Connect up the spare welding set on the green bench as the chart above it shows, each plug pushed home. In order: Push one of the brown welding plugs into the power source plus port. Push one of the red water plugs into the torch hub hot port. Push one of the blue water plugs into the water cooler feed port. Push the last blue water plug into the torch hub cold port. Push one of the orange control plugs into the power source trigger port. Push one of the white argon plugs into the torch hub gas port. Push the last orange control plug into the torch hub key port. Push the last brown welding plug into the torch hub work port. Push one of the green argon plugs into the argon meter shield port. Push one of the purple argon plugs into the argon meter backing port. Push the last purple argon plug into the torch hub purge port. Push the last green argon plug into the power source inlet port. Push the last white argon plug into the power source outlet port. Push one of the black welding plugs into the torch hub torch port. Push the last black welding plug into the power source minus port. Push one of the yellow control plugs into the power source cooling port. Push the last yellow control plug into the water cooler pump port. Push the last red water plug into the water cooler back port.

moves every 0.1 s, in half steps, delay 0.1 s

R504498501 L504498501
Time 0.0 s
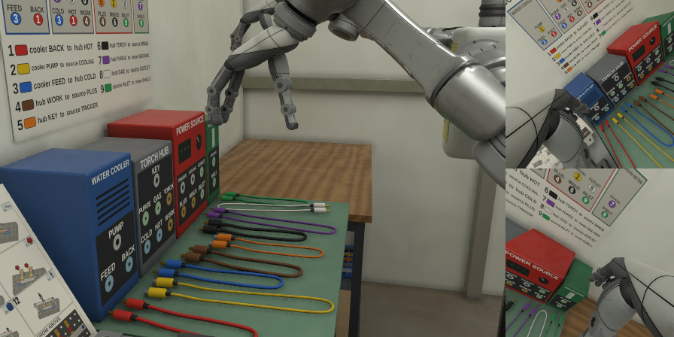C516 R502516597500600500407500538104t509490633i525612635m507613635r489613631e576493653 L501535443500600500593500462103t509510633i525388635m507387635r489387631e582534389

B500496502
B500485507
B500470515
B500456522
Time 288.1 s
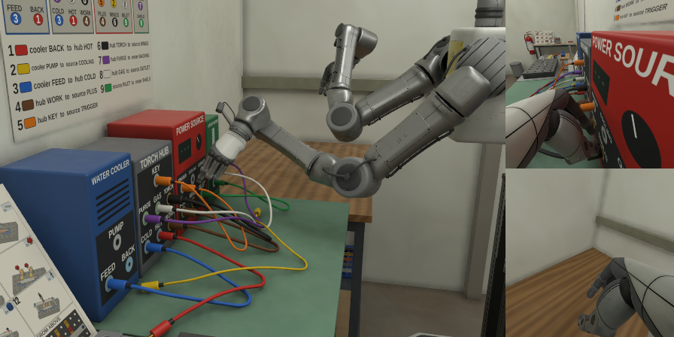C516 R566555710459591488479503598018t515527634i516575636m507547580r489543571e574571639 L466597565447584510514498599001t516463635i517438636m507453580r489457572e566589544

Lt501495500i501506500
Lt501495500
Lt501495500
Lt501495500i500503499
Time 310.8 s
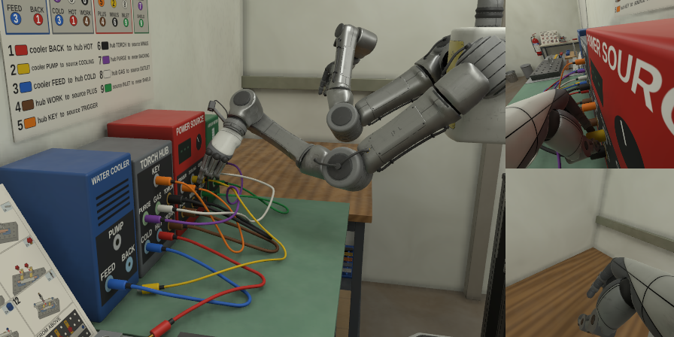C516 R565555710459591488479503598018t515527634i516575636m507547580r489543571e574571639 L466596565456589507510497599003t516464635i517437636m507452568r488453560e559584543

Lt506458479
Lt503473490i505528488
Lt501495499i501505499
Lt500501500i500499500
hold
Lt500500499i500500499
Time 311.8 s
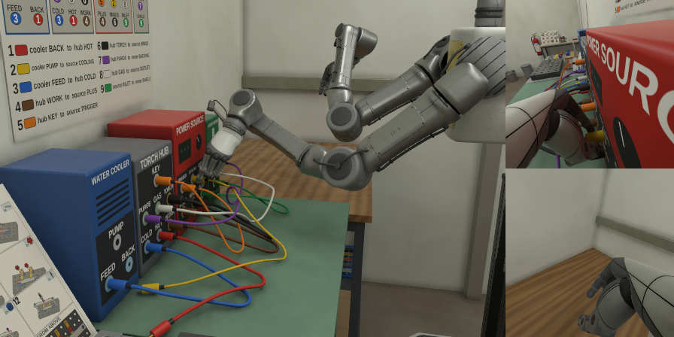C516 R566555710459591488479503598018t515527634i516575636m507547580r489543571e574571639 L466596565455589507510497599010t515468634i517433636m507452568r488453560e559583543

Lt499505500i499493500m500501506r500501506
Lt500501500i500498500m500503505r501501506
Lm499502504r501501505
L508486497t501496500i501503500m499500506r501502504
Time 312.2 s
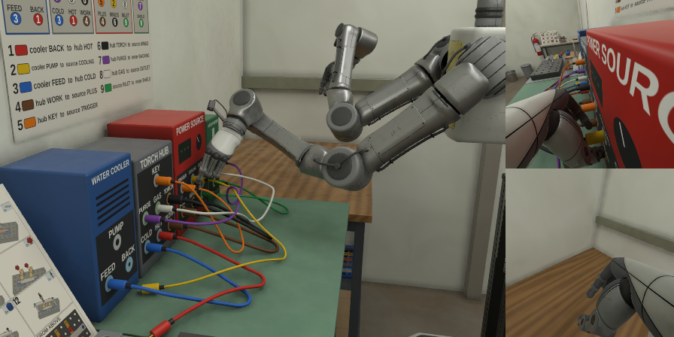C516 R566555710459591488479503598018t515527634i516575636m507547580r489543571e574571639 L466596565455589507509497599018t515474634i516425635m507454575r489455568e559583543

L523454495t500498500
L535422489t501486497i502514497m500498501r500501500e498494512
L538404484t500499500i499502500m500499501r500500501e509492547
L532408469t500496499i500504499e515490559
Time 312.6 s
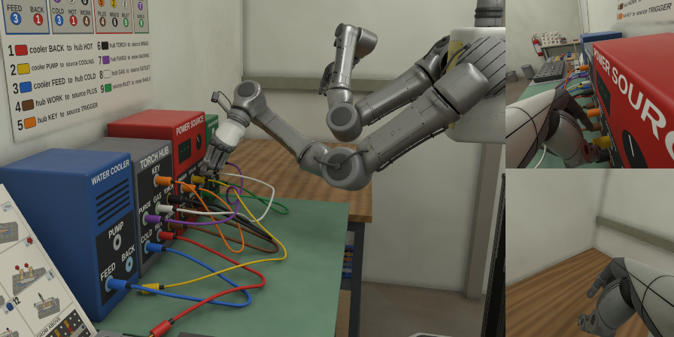C516 R566555710459591488479503598018t515527634i516575636m507547580r489543571e574572639 L470585563455589508510497599006t516466633i518433634m507453579r490457571e560583547

L520430441498498502500t501487496i502513496m500500498r500499498e508496525
L505454412499496504500t500502501i500499501m500500501r499500500e497504482
L495480394499496506500t500496499i500504499m500500499r500500499e493514452
L490494388499498506500t498509503i498490503m500500502r500500501e493516440
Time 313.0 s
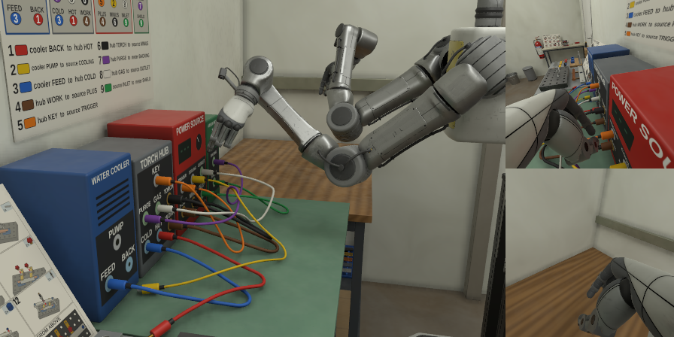C516 R566556711459591488479503598018t515527634i516575636m507547580r489543571e574571639 L473572550453588508509496600001t517462633i518437634m507453579r489456570e561584546

L488500389499498506500r500500501e497518436
L488498393499498506500m500500501e497514436
L490498392499496506500e497512438
L488498393499498506500t500501500e499510437
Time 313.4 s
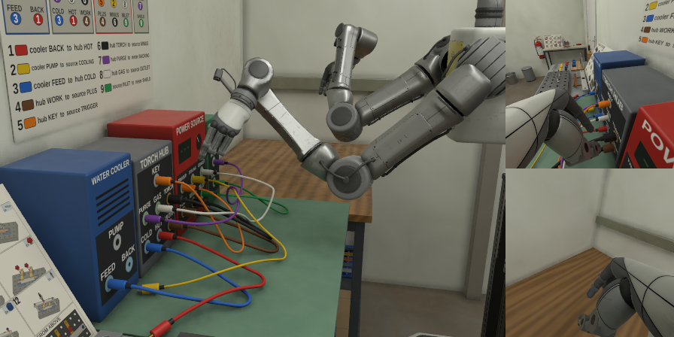C516 R566555710459591488479503598018t515527634i516575636m507547580r489543571e574571639 L470572527450586507508497600009t516468634i517431636m507453581r489457571e560588532

L488500391501498506500e501508437
L488498391501498508500e501504439
L488498393499498508500e503504439
L488498393499498506500e501500439
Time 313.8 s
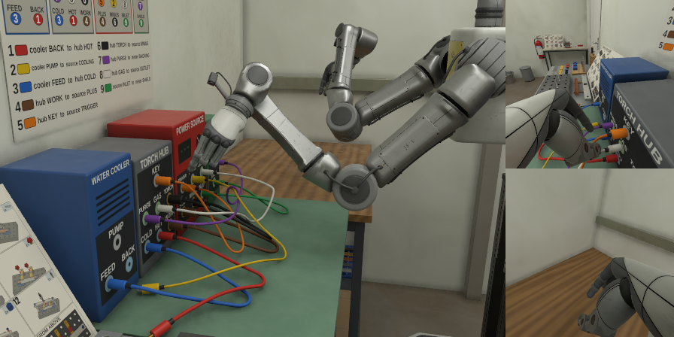C516 R565555710459591488479503598018t515527634i516575636m507547580r489543571e574571639 L467572504446584507507497600010t515468634i517431636m507453581r489457571e561589519

L490498392499496506500e502498441
L491504394499496508500e506500443
L490520400
L492542416501498506500
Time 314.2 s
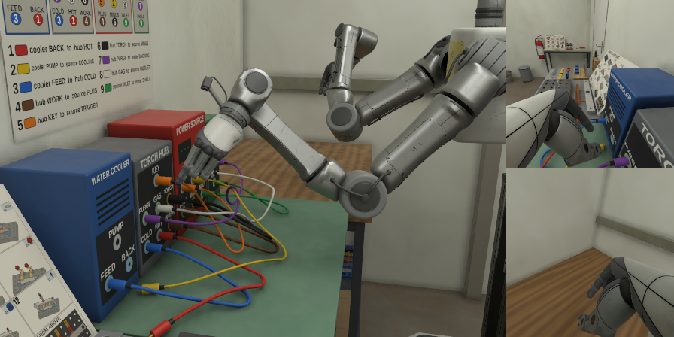C516 R566555710459591488479503598018t515527634i516575636m507547580r489543571e574572639 L464574479442581505505497600010t515468634i517431636m507453581r489457571e562589507

L496572444
L500594472
L501606490498500502500e546536495
L502608498e544534498
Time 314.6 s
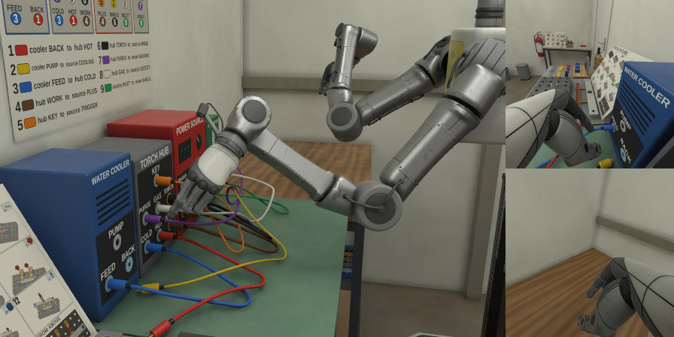C516 R565555710459591488479503598018t515527634i516575636m507547580r489543571e574571639 L463589471441580506505497600010t515468634i517431636m507453581r489457571e570595503

L502610500e541530502
L504594501e531522506
L505552503
hold
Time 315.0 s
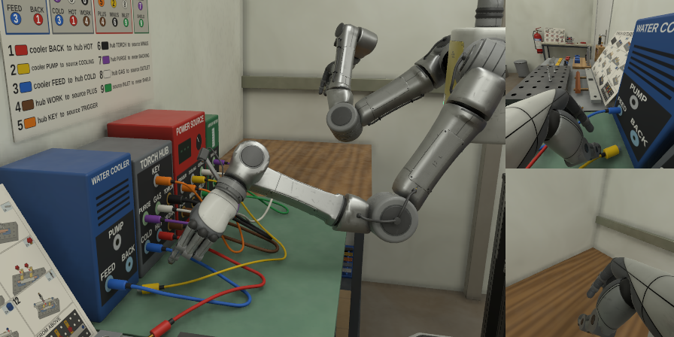C516 R565555710459591488479503598018t515527634i516575636m507547580r489543571e574571639 L463610470440580505505497600010t515468634i517431636m507453581r489457571e577600504

hold
hold
hold
hold
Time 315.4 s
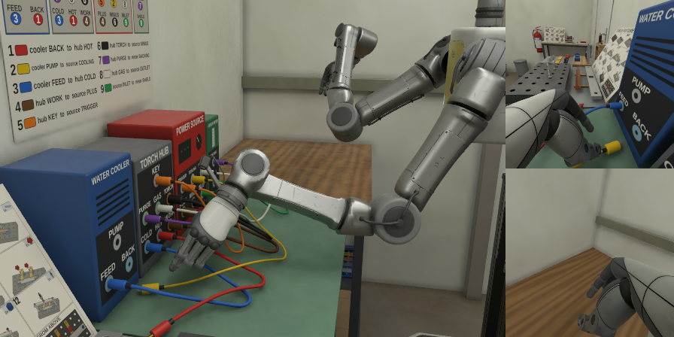C516 R565555710459591488479503598018t515527634i516575636m507547580r489543571e574571639 L463610470440580505505497600010t515468634i517431636m507453581r489457571e577600504

L502496502
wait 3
L470520502t500501500i500498500
L440542505
L438554505t500501500
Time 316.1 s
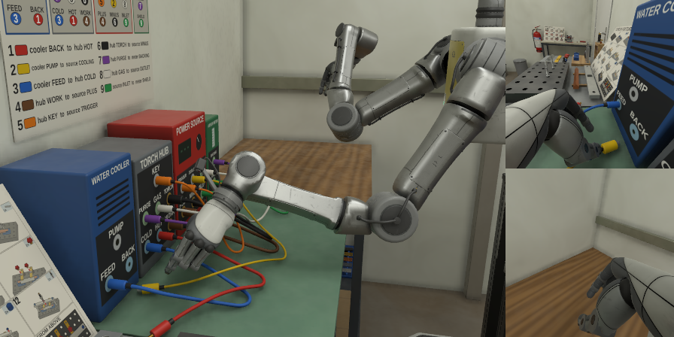C516 R566555710459591489479503598018t515527634i516575636m507547580r489543571e574571639 L455616471440580505505497600012t515469634i517429636m507453581r489457571e573597505

L456554504
L476544501
L492530501
L500514500
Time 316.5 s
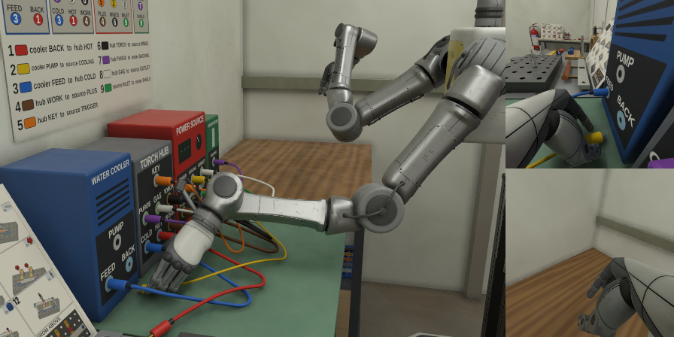C516 R565555710459591488479503598018t515527634i516575636m507547580r489543571e574571639 L450625471440580505505497600012t515469634i517429636m507453581r489457571e569595506

hold
hold
Lt501498500i500503500
Lt501495500i500506500
Li500506500
